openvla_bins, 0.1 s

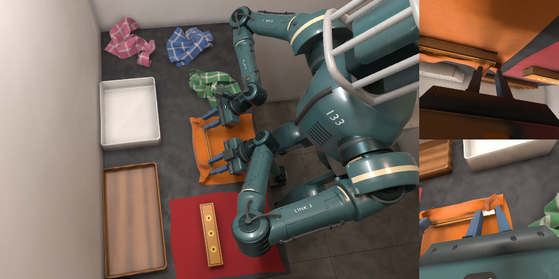R -9 -61 1141, -73 39 56, -17 -90 40, 28. L 12 90 1071, -75 37 55, 16 90 -40, 28. Camera 1063, 6 -42 -91

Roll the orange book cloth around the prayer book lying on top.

130 127 127 129 129 127 73 130 127 127 128 129 127 73
